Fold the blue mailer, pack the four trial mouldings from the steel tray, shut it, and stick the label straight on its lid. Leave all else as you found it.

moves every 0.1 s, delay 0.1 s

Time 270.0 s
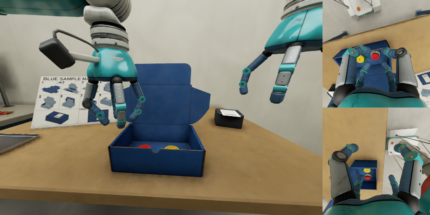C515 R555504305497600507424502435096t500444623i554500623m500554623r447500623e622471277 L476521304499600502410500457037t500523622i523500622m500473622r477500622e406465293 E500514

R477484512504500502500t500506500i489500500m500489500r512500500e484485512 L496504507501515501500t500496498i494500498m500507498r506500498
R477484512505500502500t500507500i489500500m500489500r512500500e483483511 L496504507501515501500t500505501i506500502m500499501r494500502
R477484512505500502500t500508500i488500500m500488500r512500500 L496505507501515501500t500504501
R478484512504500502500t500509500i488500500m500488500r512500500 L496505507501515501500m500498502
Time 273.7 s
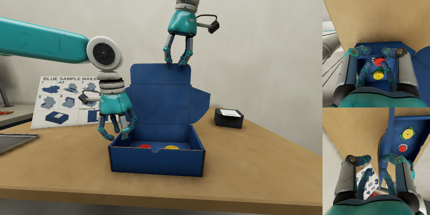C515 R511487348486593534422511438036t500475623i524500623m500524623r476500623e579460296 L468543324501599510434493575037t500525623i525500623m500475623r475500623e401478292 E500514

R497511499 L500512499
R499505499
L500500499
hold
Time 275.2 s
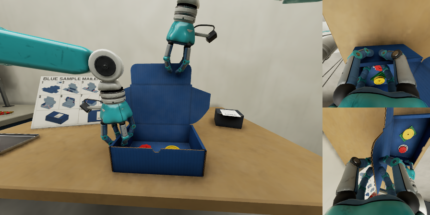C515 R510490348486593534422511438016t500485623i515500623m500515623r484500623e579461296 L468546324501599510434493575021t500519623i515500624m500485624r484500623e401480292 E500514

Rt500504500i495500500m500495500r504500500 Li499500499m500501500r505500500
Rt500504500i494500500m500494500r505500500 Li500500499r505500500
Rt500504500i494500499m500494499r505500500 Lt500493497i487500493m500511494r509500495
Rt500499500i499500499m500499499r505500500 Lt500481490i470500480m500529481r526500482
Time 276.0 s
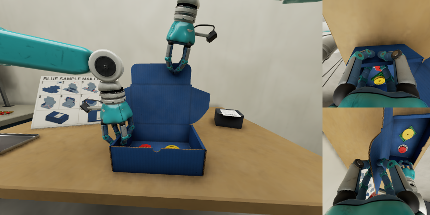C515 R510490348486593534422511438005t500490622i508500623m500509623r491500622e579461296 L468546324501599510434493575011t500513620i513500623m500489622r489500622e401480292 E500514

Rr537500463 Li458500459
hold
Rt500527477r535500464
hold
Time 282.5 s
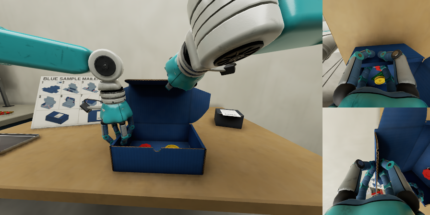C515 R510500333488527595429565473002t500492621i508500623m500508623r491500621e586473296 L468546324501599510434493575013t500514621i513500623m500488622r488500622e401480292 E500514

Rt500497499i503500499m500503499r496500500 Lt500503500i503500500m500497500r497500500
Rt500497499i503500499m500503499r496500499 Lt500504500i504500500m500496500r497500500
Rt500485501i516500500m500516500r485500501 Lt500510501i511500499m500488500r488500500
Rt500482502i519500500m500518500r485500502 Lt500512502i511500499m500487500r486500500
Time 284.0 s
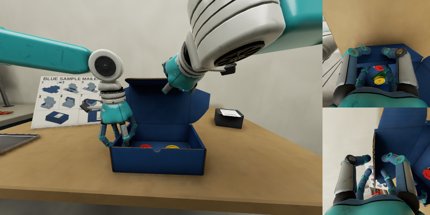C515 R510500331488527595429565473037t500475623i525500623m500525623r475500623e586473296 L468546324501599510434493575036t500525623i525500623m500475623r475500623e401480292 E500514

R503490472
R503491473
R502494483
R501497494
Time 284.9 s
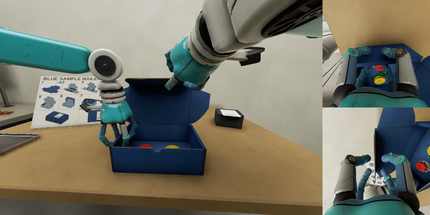C515 R513497321487529595428563471041t500473623i527500623m500527623r473500623e588473296 L467544324501599510434493575040t500527623i527500623m500473623r473500623e401478292 E500514

R527505508488497509500e547500483 L492463502502499496500
R529506509486496509500 L487462505504498493500
R530506510486496509500 L483466507505498489500
R530506511486497510500 L480471509506498487500
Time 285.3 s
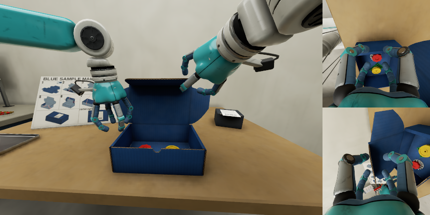C515 R524501325478544587423547457047t500470623i530500623m500530623r470500623e609473287 L463529327509598515432495573046t500530623i530500623m500470623r470500623e391472287 E500514

R529505511486497510500 L479475510507498486500
R530505510486497510500 L480477510507498485500
R530505510486497510500 L479478511507497485500
R529506511486496509500 L480479511507497485500
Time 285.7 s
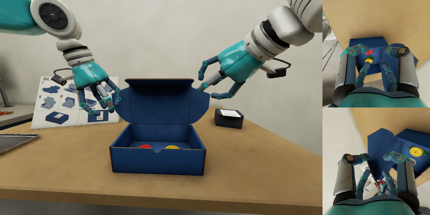C515 R536504330467558575419525446047t500470623i530500623m500530623r470500623e626471273 L455519331529592525430503571046t500530623i530500623m500470623r470500623e378471277 E500514

R527506512486496509500 L482480513507498485500
R522505516486497510500 L485483516507498485500
R516504521486497510500e504497494 L488487519507498485500e487504486
R507504528486497510500 L494493526507497485500
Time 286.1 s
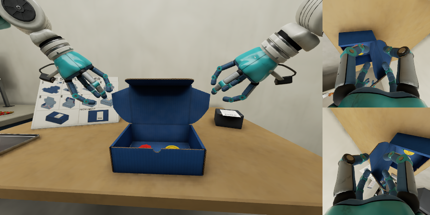C515 R547507336455566560421501439047t500470623i530500623m500530623r470500623e632469266 L448511338547581536428511569046t500530623i530500623m500470623r470500623e370473270 E500514

R500503530487497509500 L500498531507497486500
R497501519492498506500 L503500522505498492500
R499500506
hold
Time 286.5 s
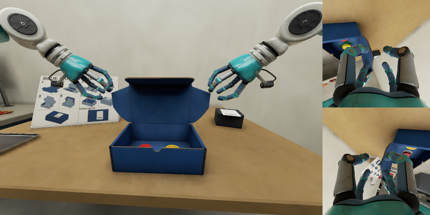C515 R547508346446569548424483437047t500470623i530500623m500530623r470500623e629471270 L448510348557569544428517568046t500530623i530500623m500470623r470500623e371476270 E500514

L500498497500500500500
hold
R499501499 L501501500
R493509497 L508509498
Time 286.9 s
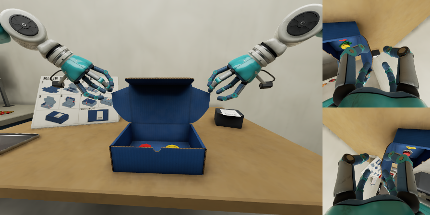C515 R547508346446569548424483437047t500470623i530500623m500530623r470500623e629471270 L448510348557569544428517568046t500530623i530500623m500470623r470500623e371477270 E500514

R486518496 L516518497499500500500
R485520498 L517520498
R487517500 L514517499
R490512500 L511512499
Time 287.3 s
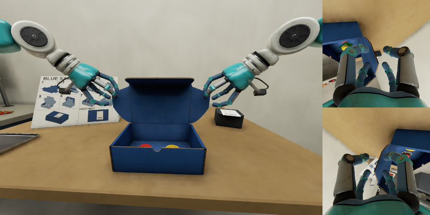C515 R541516345446569548424483437047t500470623i530500623m500530623r470500623e626475274 L455518348558570543428518568046t500530623i530500623m500470623r470500623e373481273 E500514

R492508499 L508508499
R496503499 L504504499
R498500499
hold
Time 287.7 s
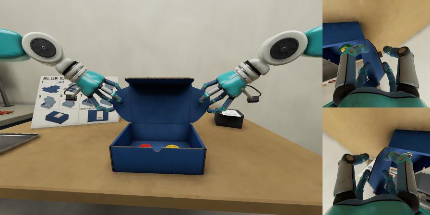C515 R539519346446569548424483438047t500470623i530500623m500530623r470500623e625476275 L457521348557570543428518568046t500530623i530500623m500470623r470500623e375482275 E500514

hold
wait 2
Rt500504500i496500500m500496500r505500500 Lt500495500i495500500m500506500r505500500
hold
Rt500504500 Lt500495500i495500500r505500500
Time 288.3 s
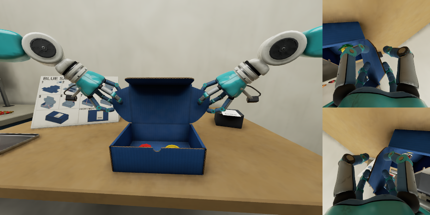C515 R539519346446569548424483438044t500472623i529500623m500529623r472500623e625476275 L457521348557570543428518568042t500527623i528500623m500472623r472500623e375482275 E500514

Rt500504500i496500500m500496500r505500500 Lt500495500i495500500m500506500r506500500
Rt500504500i496500500m500496500r505500500 Lt500495500i495500500m500506500r505500500
Rt500504500i496500500r505500500 Lt500495500i495500500m500506500r506500500
Rt500504500i496500500m500496500r505500500 Lt500495500i495500500m500506500r506500500
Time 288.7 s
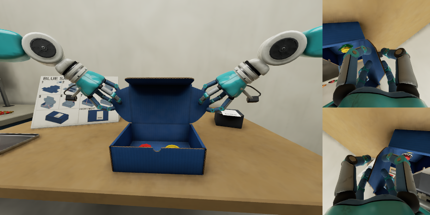C515 R539519346446569548424483438034t500477623i524500623m500524623r478500623e625476275 L457521348557570543428518568029t500521623i522500623m500479624r478500623e375482275 E500514

Rt500504500i496500500m500496500r505500500 Lt500495500i495500500m500506500r506500500
Rt500504500i496500500r505500500 Lt500495500i495500500m500506500r506500500
Rt500504500i496500500m500496500r505500500 Lt500495500i494500500m500506500r506500500
Rt500504500i496500500m500496500r505500500 Lt500495500i494500500m500506500r506500500
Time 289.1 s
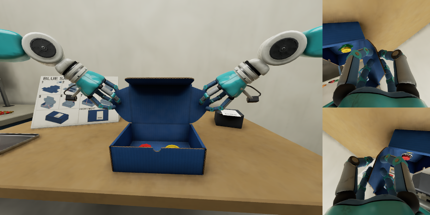C515 R539519346446569548424483438026t500481623i520500623m500520623r483500623e625476275 L457521348557570543428518568017t500515623i517500623m500485624r484500624e375482275 E500514

Rt500504500i496500500m500496500r505500500 Lt500495500i494500499m500507499r506500499
Rt500504500i496500500m500496500r505500500 Lt500495500i494500499m500507499r506500499
Rt500504500i496500500m500496500r506500499 Lt500500499i494500500m500502499r501500499
Rt500504500i496500500m500496500r506500499 Lt500497498i496500498m500507496r506500497
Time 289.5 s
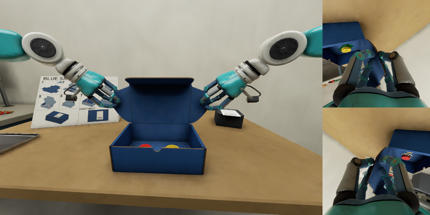C515 R539519346446569548424484438017t500486623i516500623m500516623r488500623e625476275 L457521348558570543428518568010t500511624i512500624m500489625r488500624e375482275 E500514

Rt500504500i496500500m500496500r505500500 Lt500492495i490500494m500513492r512500493
Rt500504500i501500500m500496500r500500499 Lt500488494i485500490m500517490r518500490
Ri501500500m500501500r500500499 Lt500488494i484500490m500518490r518500490
Rt500503498i493500497m500494497r508500496
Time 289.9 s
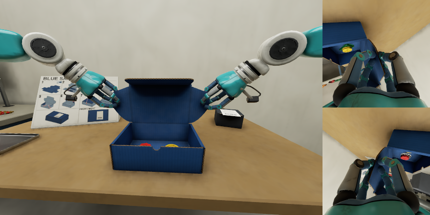C515 R539519346446569548424483438010t500490623i514500623m500514624r491500624e625476275 L457521348558570543428518568006t500510622i510500623m500491623r490500623e375482275 E500514

Rt500506496i487500494m500487493r514500493 Lm500516490
Rt500509494i482500491m500482490r518500490
Ri485500491m500484491 Lm500516490
Ri486500492
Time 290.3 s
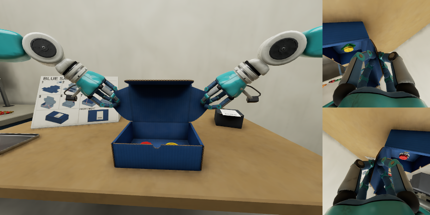C515 R539519346446569548424483437006t500492622i511500622m500511622r492500623e625476275 L457521348558570543429518568005t500509623i509500622m500491623r490500623e375482275 E500514

Rm500486492r516500491
hold
hold
hold
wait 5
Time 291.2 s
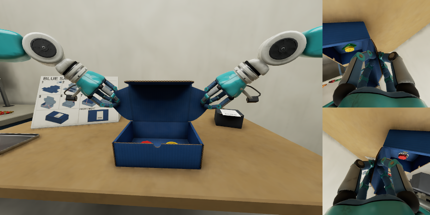C515 R539519346446569548424483437006t500492622i511500622m500511622r493500623e624476275 L457521348558570543429518568005t500509623i509500622m500491623r490500623e375482275 E500514

Rm499486492r516500490
Rm499486492
Rm498486492
Rm498486492
Rm498486492
R500499499499503500500m498486492 L500499499499497499500
R499499498496508500500m498486492 L501499499496492499500
R498499497493511501500m498486492 L501499498493488499500i487500492m499516490
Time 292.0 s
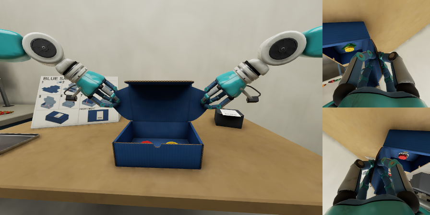C515 R539519346447570548422482440006t500492622i511500622m500511622r493500623e624476276 L457521348557570543427519565005t500509623i509500622m500491623r491500623e375482275 E500514

R498498496492513502500t499508495m498486492 L502498497492487499500
R497498496492513503500t499508495m498486492 L503498496492487498500
R496499496492513504500t499508495i488500493m497486492 L503499496492486497500i489501494m499516490e503495503
R496499496493513504500t499508495m497486492 L504499496492486496500m499516490e502496502
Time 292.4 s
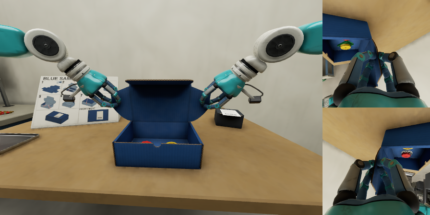C515 R538519345453574549413473458006t500491622i510500622m500511622r493500623e622476277 L458521347550574544416528547005t500510623i508500621m500491623r491500623e376480276 E500514

R495498497493514504500t499508495i489500494m497487492 L505498497493487495500m499516490e503497503
R494499497493514505500t499508495m497486492 L506499497493487495500i490501494m499516490e503500503
R493499498493513506500t499508495i490500494m497487492 L507499497493487495500i490501494m498516490
R492499498494512507500t499508495m497487492 L508499497494488494500t500490494m498516491r515501491
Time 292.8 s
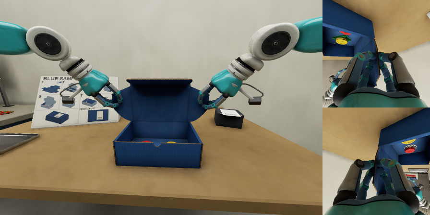C515 R536520344458576549409462482005t500492622i509500621m500510622r493500622e620476279 L459521346546576546411539524004t500509622i508500621m500492623r492500622e378479278 E500514

R492500497496513507500t499508495m497487492 L508500497495488493500m498515491r515501491
R491502494498513507500t499508496i491500495m497488493 L508502495497488492500i490501494m498515491r515501491
R490504491500512508500t499508496m497488493e500508500 L509504491499488492500i490501494m498515491r515501491
R490505490501512509500t499508496m496488493 L509505489501488492500i490501495m498515491r515501491
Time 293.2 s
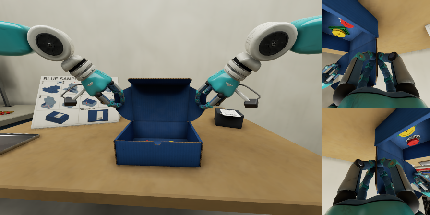C515 R534520342460574554412452501004t500492621i509500621m500510621r493500622e619479280 L462522344545574551413549505003t500508622i508500621m500492623r492500622e378482278 E500514

R489506490502511509500t499507496m496488493 L510506489502488491500i490501495m498515491r515501491
R488507490503511510500t499507496m496488493 L510507490502489490500i490501494m498515491r515501491
R488507491504511510500t499507496m496488493 L510507491502489489500i489501494m498515491r515501491
R488507492504510511500t499507496m496487492 L511507491503489488500i489501494m498516490r515501491
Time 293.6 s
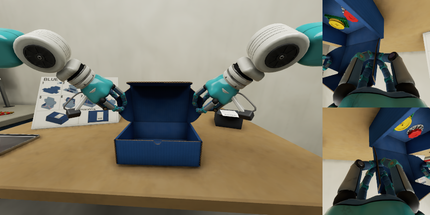C515 R531522339461567564420441513004t500493621i510500622m500510622r493500622e619487280 L465524341544567560420559494003t500508622i508500622m500492623r491500622e377489276 E500514

R487508492505510511500t499506496m496487492 L512508492504490488500i489501494m498516490r515501491
R486508493505510512500t499506496m496486491 L512507493505491488500i488501493m498516490r516501491
R486507494506509512500t499506496m496486491 L512507493505491487500m498516489r516501491
R488507494507507511500t499506497i489500494m496486491 L512507494505492488500m498517489
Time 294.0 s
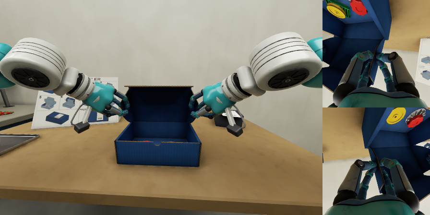C515 R527525336463555575434428520005t500493621i510500622m500511622r492500622e616500279 L468526338543555571433572485004t500508621i509500622m500491624r491500622e378502273 E500514

R489507495507505509500t500507496i486500491 L510506494506494490500t499492496m498517489
R491507495507502506500e494521496 L508506495506497493500i485500491m500518489
R493507495506500503500 L506507495506501496500
R495507495506498501500 L505507495506503497500
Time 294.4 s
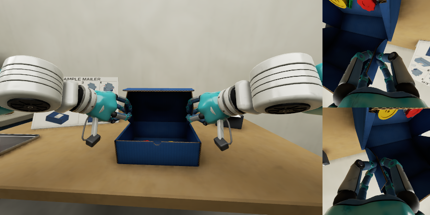C515 R525526334465543583444419518006t500493621i511500623m500512623r492500622e614508277 L470528336541543580442580486005t500508622i510500623m500490624r491500622e380513270 E500514

R495507495506497501500 L505507495506503497500
R495507495506497501500 L505507495506503497500
R495507496506497500500 L504507495506503498500
R495508496506497500500 L504508496506503498500
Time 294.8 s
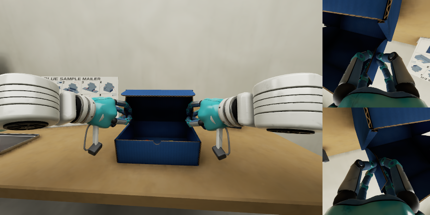C515 R524529333466534588444418510006t500493621i511500623m500512623r492500622e614514274 L470530334541534585443582495005t500508622i510500623m500490624r491500622e381519266 E500514

R496508496506497501500 L504508496505504498500
R497506496504497497500 L502506496504503502500
R500504497500498489500 L500504497501502509500
R502502498498499488500 L499501498499501510500e499487509
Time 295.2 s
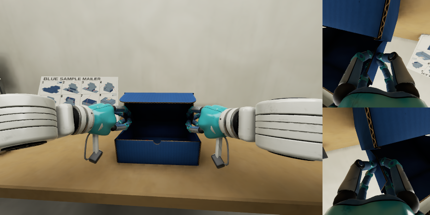C515 R525531332467529590440420504005t500493621i511500623m500512622r492500622e613516273 L470532333540530587440580500004t500508622i510500623m500491624r490500622e381521264 E500514

L500500499499502506500
R499501498499498498500
R498501498
hold
